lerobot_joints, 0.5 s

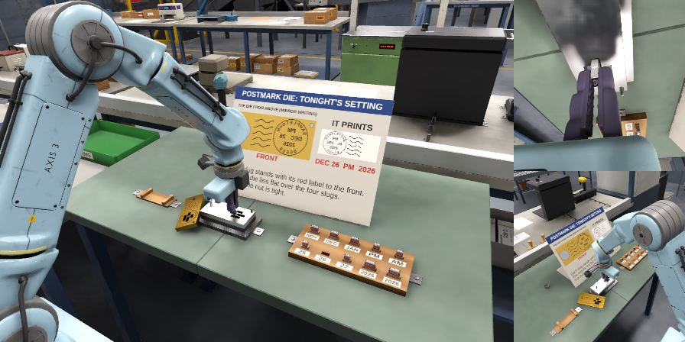R joints 2 30 -9 109 -7 49 63, 532 -71 62, -1 0 -100, 100 0 -1, 6. Torso joints 507. Base. Camera -10 -473 542, 74 45 -51, 49 -87 -6
{"j1.pos": 2.0, "j2.pos": 30.0, "j3.pos": -8.6, "j4.pos": 108.7, "j5.pos": -6.9, "j6.pos": 48.9, "j7.pos": 63.4, "grip.pos": 8, "t1.pos": 506.5, "forward.pos": 0.0, "left.pos": 0.0, "turn_left.pos": 0.0}

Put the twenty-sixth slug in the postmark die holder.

{"j1.pos": 2.1, "j2.pos": 31.4, "j3.pos": -8.4, "j4.pos": 109.2, "j5.pos": -5.9, "j6.pos": 46.7, "j7.pos": 63.8, "grip.pos": 0, "t1.pos": 506.5, "forward.pos": 0.0, "left.pos": -0.1, "turn_left.pos": 0.0}
